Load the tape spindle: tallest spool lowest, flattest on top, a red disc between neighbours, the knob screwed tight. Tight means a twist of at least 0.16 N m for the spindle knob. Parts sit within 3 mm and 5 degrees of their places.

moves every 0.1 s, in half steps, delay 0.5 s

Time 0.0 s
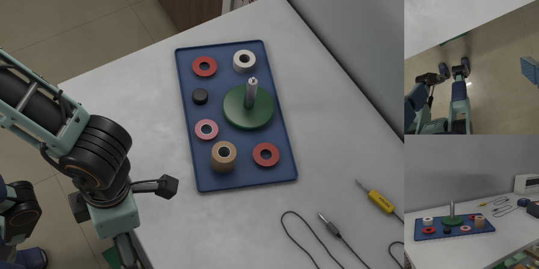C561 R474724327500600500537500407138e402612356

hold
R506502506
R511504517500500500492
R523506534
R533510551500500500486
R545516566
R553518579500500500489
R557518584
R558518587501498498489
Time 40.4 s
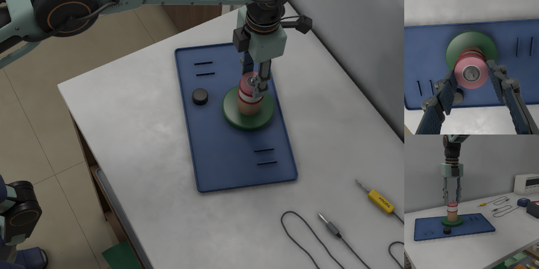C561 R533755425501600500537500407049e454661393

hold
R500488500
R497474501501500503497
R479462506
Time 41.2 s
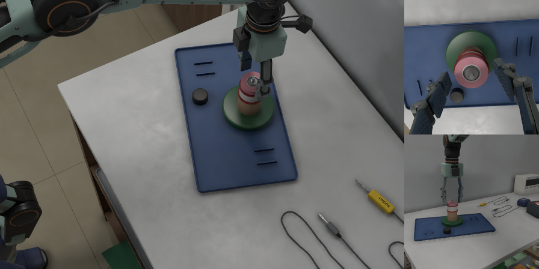C561 R533753425500600500537500407069e454660393

R440574515501502503495
R452574511
R463562509
R471546507
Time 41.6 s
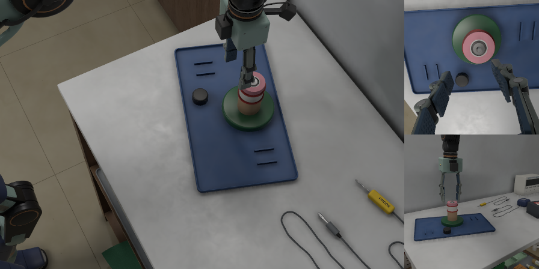C561 R519751428501600500537500407063e445647393

R482530505
R492512502
hold
hold
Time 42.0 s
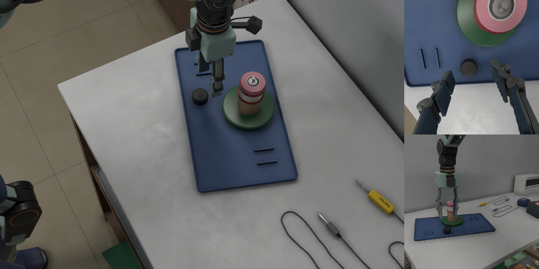C561 R508766431500600500536500407058e444647396

hold
R500510500500500500495
R500524500500498500492
R500534500
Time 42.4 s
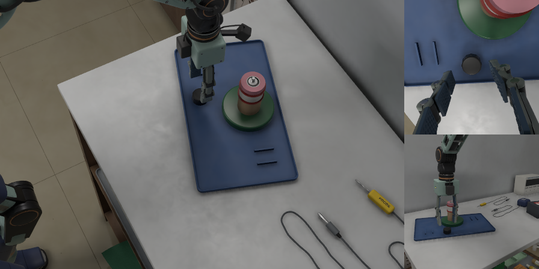C561 R505770432499600500537501407058e444647397

R503538499498500499500
R501534498
R500526500
R500514500
hold
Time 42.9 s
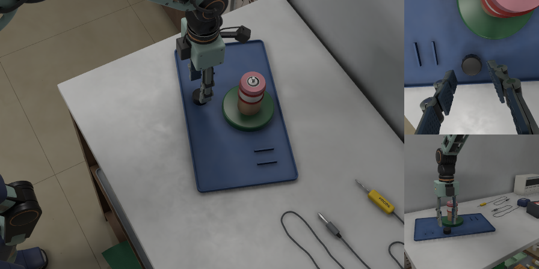C561 R505773432499600500537501407050e445650398

hold
R500500500500500500481
hold
hold
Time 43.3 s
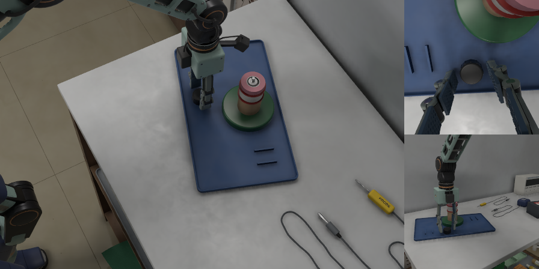C561 R506780432500600500537500407050e447653399

hold
hold
hold
R500500500500500500495
hold
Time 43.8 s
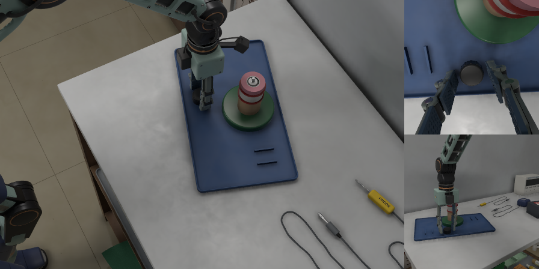C561 R506780432500600500537500407039e447653399

hold
R500490500
R500474500
R500454500
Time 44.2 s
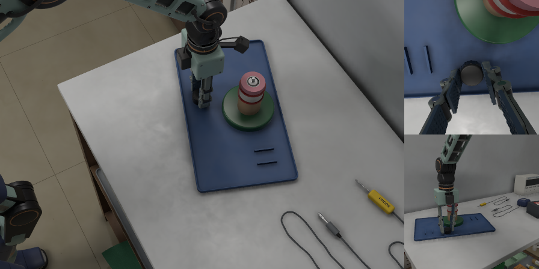C561 R506780432500600500537500407034e447653399

R500438500
R508420498
R518410495
R534414492
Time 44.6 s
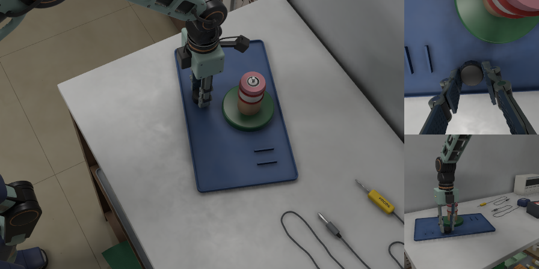C561 R506777432500600500537500407034e446651399

R552422487
R569442483
R580462481
R580480481501500498500
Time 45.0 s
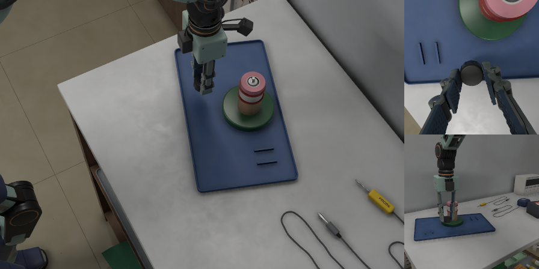C561 R507761431500600500537500407034e442644396

R568494485
R547498491
R531500494
R515502496
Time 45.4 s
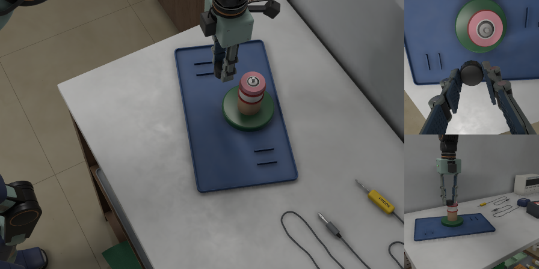C561 R524747427499600500537500407034e446648393

hold
hold
hold
R499502502
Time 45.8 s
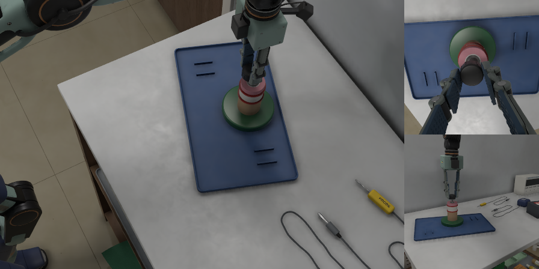C561 R533746425500600500537500407034e453658392

R501506503
R502508501
R500510500
R498512499
R500512500
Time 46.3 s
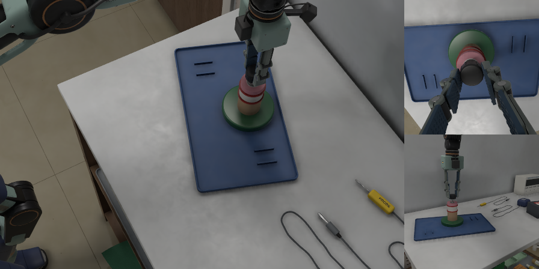C561 R533746425500600500537500407034e453658392

R500510500
R500508500
R500506500500498500500
hold
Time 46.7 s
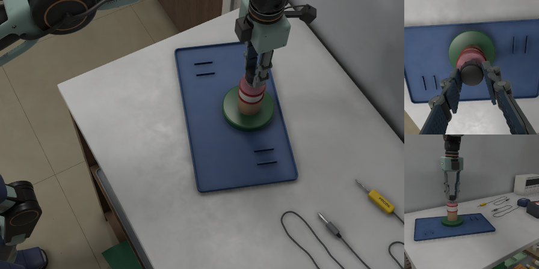C561 R533749425500600500537500407034e453659392

hold
R500502500500546500500
R500502500500592500500
R500502500502608501500
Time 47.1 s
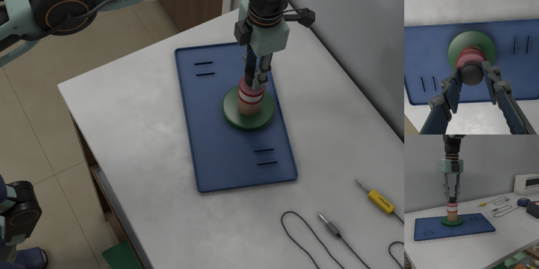C561 R533750425500600500537500407034e454660393

R500502500502608501500
R500502500500608500500
R500502500500608500500
R500502500501608498500
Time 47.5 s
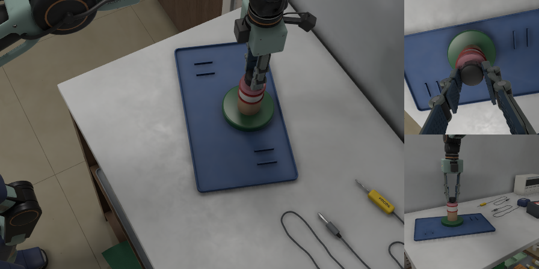C561 R533750425500600500504500400034e453660394

R500502500501610498500
R502502501500608500500
R502502501500608500500
R502502501501610498500
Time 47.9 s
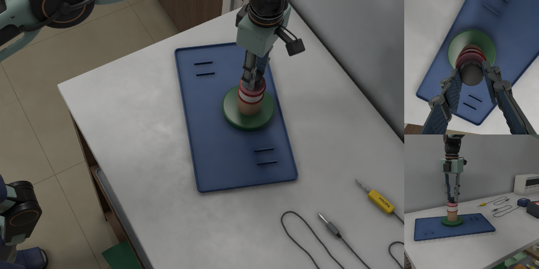C561 R533750425500600500430500429034e452661397

R502502501501610498500
R502502501500610500500
R502502501500606500500
R502502501500586500500
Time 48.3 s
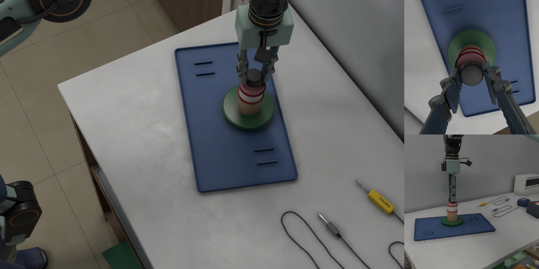C561 R533751425499600500400499504034e451662401

R502502501500562500500
R502500501500534500500
R502502501500508500512
R502502501500474500500
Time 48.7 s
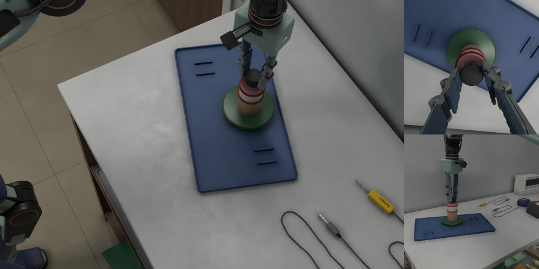C561 R533751425500600500435500576034e450663404

R500500500500444500500
R501498498500418500500
R501500498500400500500
R500500500500392500500
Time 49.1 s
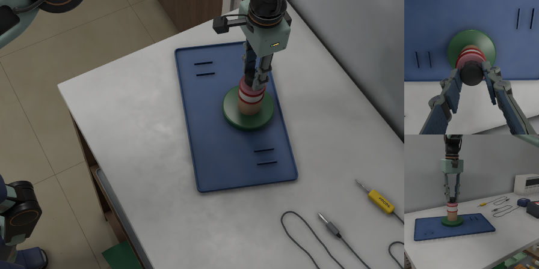C561 R533751425500600500459500591037e449663405

R500500500500390500500
R500500500500390500500
R500500500500388500500
R500500500500390500500
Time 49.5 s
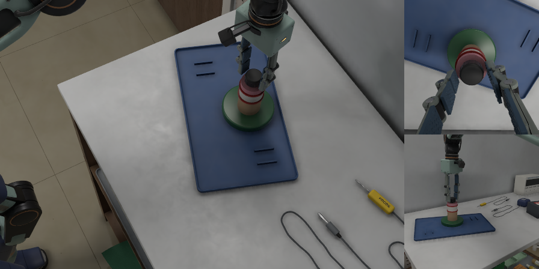C561 R533751425499600500416500554046e450663403

R500500500500392500500
R500500500500390500500
R498500499500392500500
R498500499500390500500
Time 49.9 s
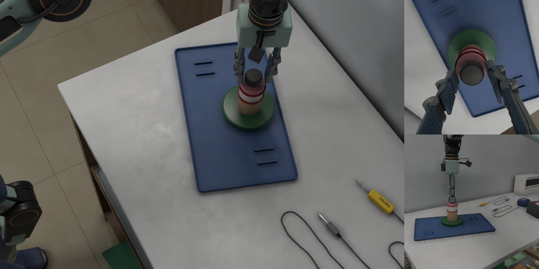C561 R533751425500600500404500474046e451661400

R500500500500392500500
R502500501500390500500
R502500501500392500500
R500500500500392500500
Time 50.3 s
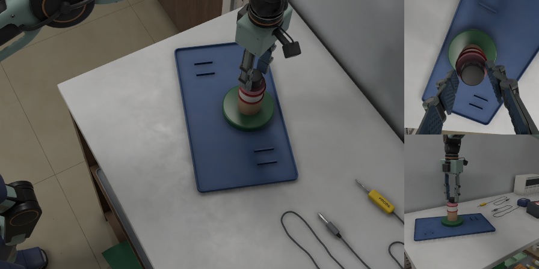C561 R533751425500600500454500411046e453660396

R498500499500390500500
R500500500500392500500
R500500500500390500500
R500500500498392499500
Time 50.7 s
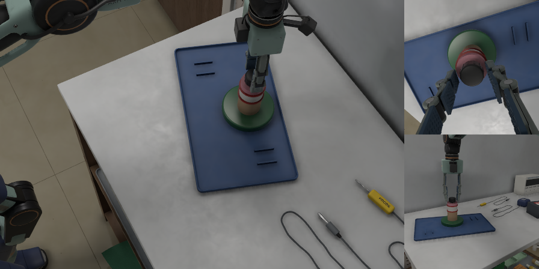C561 R533751425500600500534500406046e454660393

R500500500498390499500
R500500500499390502500
R500502500499390502500
R500502500500390500500
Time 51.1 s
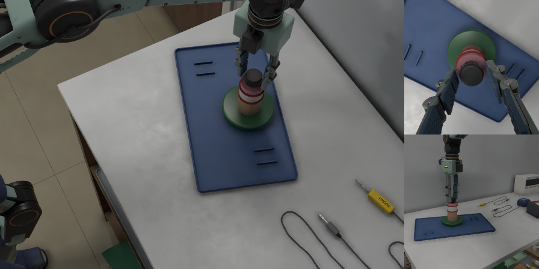C561 R533751425500600501592500462046e455660389

R500500500500394500500
R500500500500408500500
R500502500500432500485
R500500500500460500500
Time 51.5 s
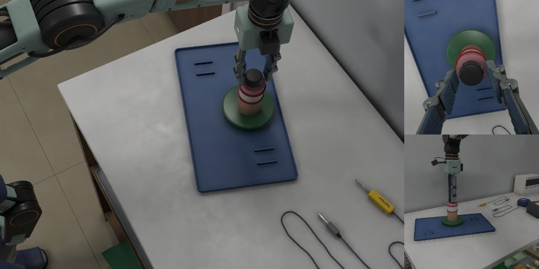C561 R533751425500600500586500552046e457662386

hold
hold
R500500500500500500500
R500500500500500500495
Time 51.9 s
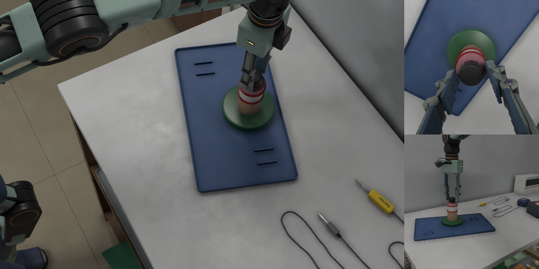C561 R533751425500600500543500590044e458662383

hold
R500500500500508500500
R500500500500546500500
R500500500500586500500
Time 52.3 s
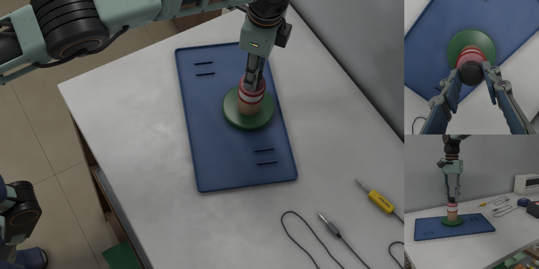C561 R533751425500600500537500593035e458662383

R500500500500604500500
R500500500500606500500
R500500500500606500500
R500500500500606500500
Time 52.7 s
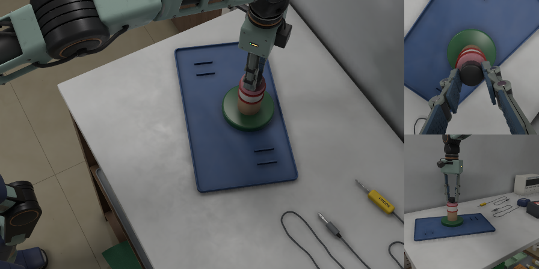C561 R533751425500600500550500586034e458662383

R500500500500606500500
R500498500500608500500
R500498500500608500500
R500498500500608500500
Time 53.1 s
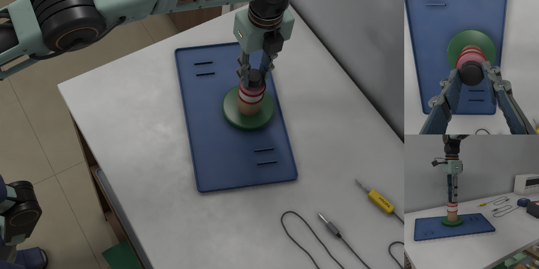C561 R533751425500600500597500524034e456661387

R500498500501608498500
R502498501500606500500
R502498501500608500500
R502498501500608500500
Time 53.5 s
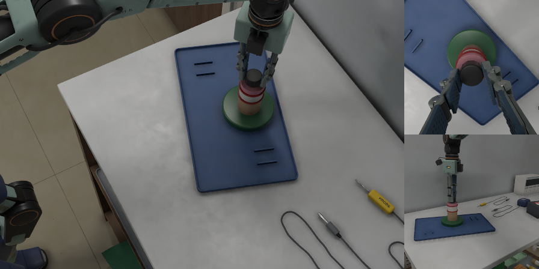C561 R533751425499600500585501447034e455661390

R500498500501606498500
R500498500498606499500
R502498501500606500500
R502498501500608500500
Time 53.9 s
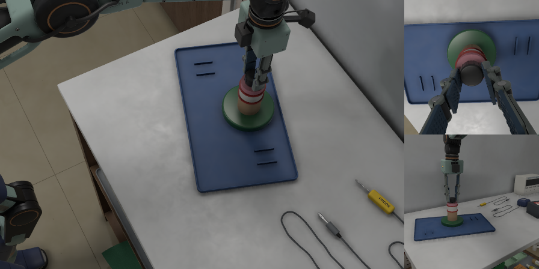C561 R533751425499600500509500400034e454661393

R502498501500606500500
R500498500500610500500
R500498500500606500500
R500498500500608500500
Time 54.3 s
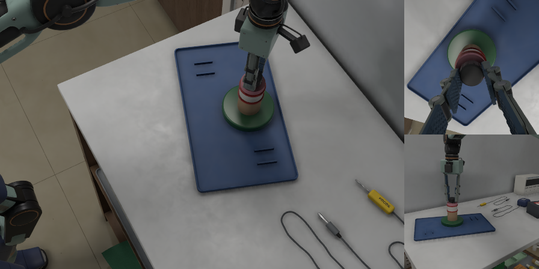C561 R533751425499600500442500419034e452661397

R502498501500606500500
R502498501500608500500
R500498500500606500500
R500498500500604500500
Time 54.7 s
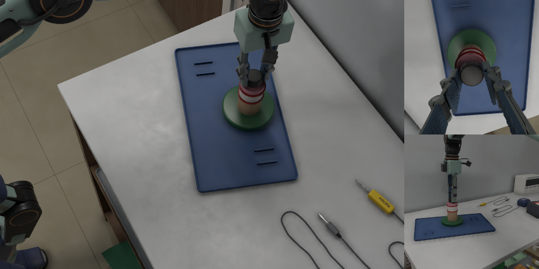C561 R533751425500600500401500486034e451661400

R502498501500584500500
R502498501500560500500
R500498500500534500500
R500498500500508500512
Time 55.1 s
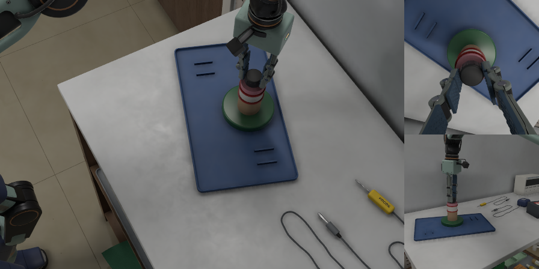C561 R533751425500600500422500562034e450662403

R500498500500476500500
R500498500500446500500
R500500500500418500500
R499502497500400500500
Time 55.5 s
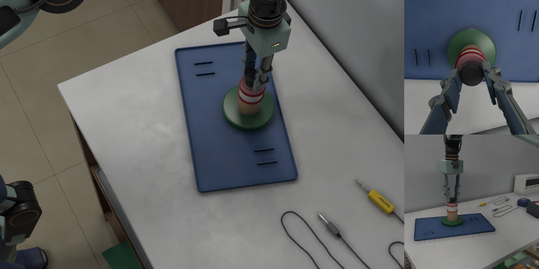C561 R533751425500600500459500591034e449664405

R498502499500392500500
R500500500500390500500
R500498500500390500500
R500500500500390500500
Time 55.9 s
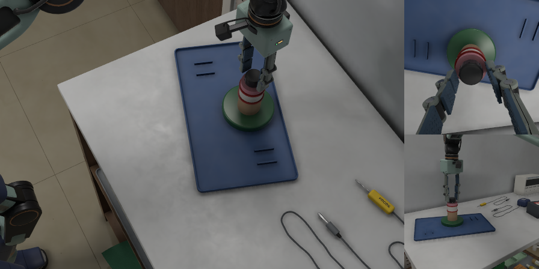C561 R533751425500600500428500570047e450663404

R500500500500392500500
R500500500500390500500
R501500498498392499500
R500500500498390499500
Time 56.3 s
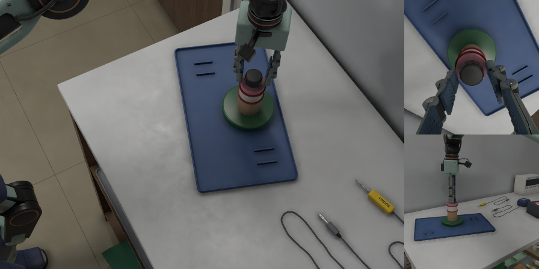C561 R533751425500600500400500494047e451661400

R500500500500390500500
R500500500499392502500
R500500500499390502500
R499500502500392500500
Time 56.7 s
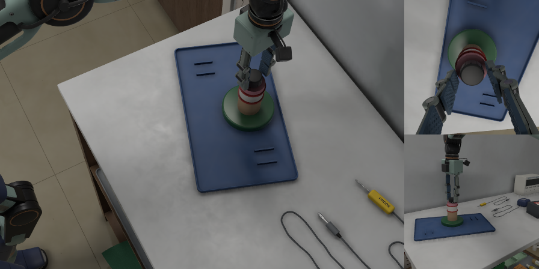C561 R533751425500600500437500423047e452660397

R498502499500388500500
R500500500500390500500
R502500501500392500500
R500500500500392500500
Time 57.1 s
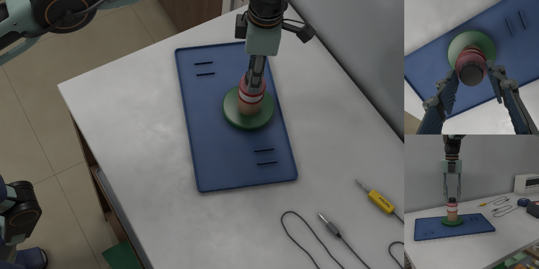C561 R533751425500600500514500401047e454661394

R498500499500392500500
R500500500500392500500
R500500500500390500500
R500502500498392499500
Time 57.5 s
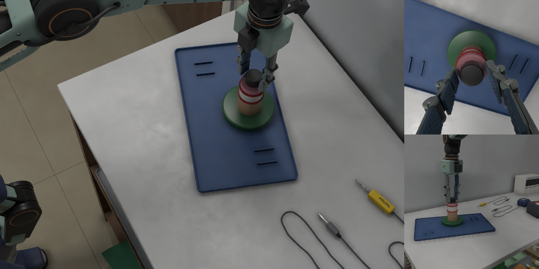C561 R533751425500600500583500444047e455660390

R500502500498392499500
R500500500499392502500
R500500500499410502500
R500500500500430500484
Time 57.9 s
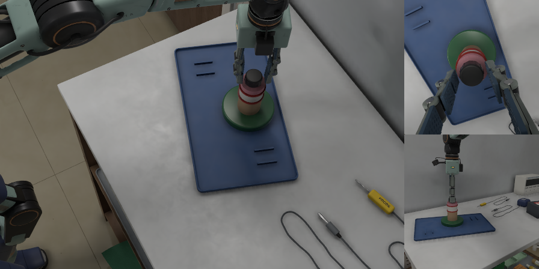C561 R533751425500600501597500524047e456661386

R500500500500462500500
R500500500500486500500
hold
hold
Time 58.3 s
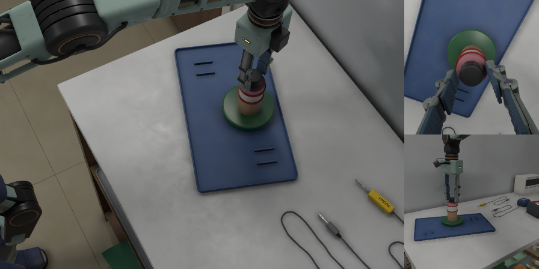C561 R533751425500600500553500585047e458663384

hold
R500500500500500500495
hold
hold
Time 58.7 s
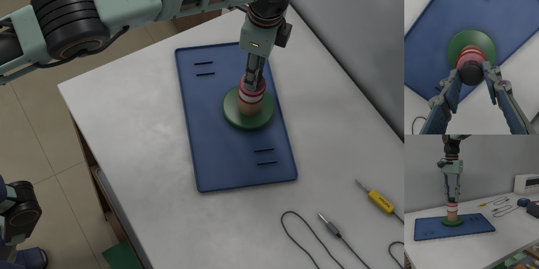C561 R533751425500600500537500593035e458663383

R500500500500546500500
R500500500500590500500
R500500500500604500500
R500500500501606498500
R500500500501606498500
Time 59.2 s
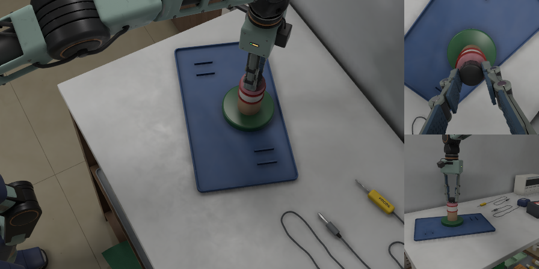C561 R533751425500600500542500591034e458663383

R500500500500610500500
R500500500500608500500
R500500500501606498500
R500500500500606500500
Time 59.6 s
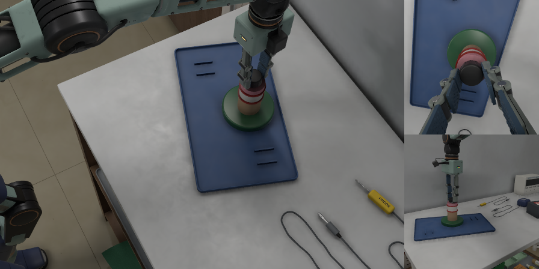C561 R533751425500600500590500544034e457662386

R500500500500610500500
R500500500498608499500
R502500501500606500500
R502500501500608500500
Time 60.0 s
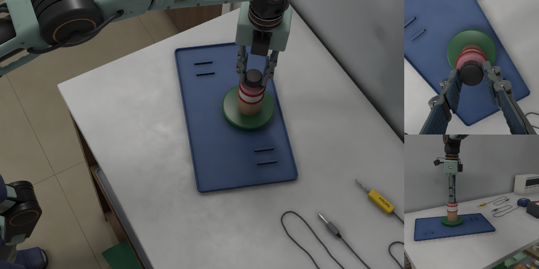C561 R533751425500600500594501465034e455661389

R502500501498606499500
R500500500500606500500
R500500500500610500500
R502500501500606500500
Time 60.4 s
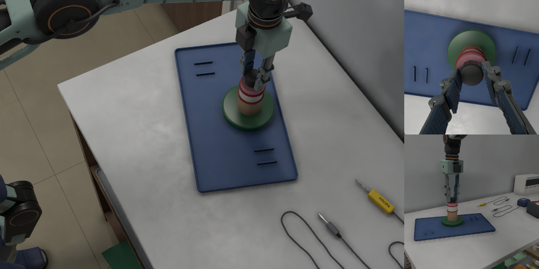C561 R533751425499600501539501408034e454660392

R502500501500608500500
R500500500500606500500
R500500500500606500500
R500500500500608500500
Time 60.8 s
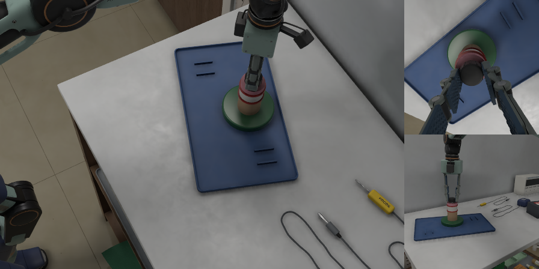C561 R533751425500600500460500408034e453661396

R500498500500608500500
R500498500500608500500
R500498500500606500500
R500498500500608500500
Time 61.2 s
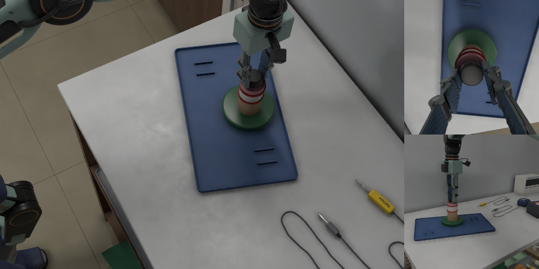C561 R533751425500600500406500466034e451661399

R500498500500602500500
R500498500500584500500
R500498500500562500500
R500498500500534500500
